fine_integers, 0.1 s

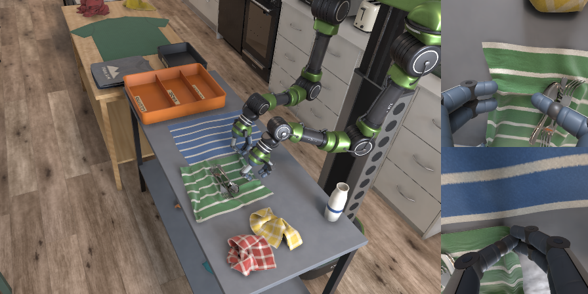R 508 -96 25, 0 14 -99, -100 8 1, 0, tips 0 -3 142, 12 3 144, -12 5 144. L 554 107 70, 0 0 -100, 100 6 0, 39, tips 0 29 130, 12 -28 131, -12 -28 131. Base. Camera 1150 924 1083, -35 -67 -65, -90 42 5
50782,-9617,2521,-20619,22388,1556,0,0,-329,14198,1152,283,14433,-1152,499,14418,55409,10706,7027,21461,22893,-8,3946,0,2879,13000,1152,-2798,13101,-1152,-2756,13054,0,0,0

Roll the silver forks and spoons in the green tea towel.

50762,-9574,2567,-20860,22653,1027,0,0,1402,13138,1151,-1147,13656,-1151,-954,13662,53787,12483,7737,21325,23027,-13,3966,0,2886,12993,1152,-2726,13089,-1151,-2739,13127,2,-1,-2
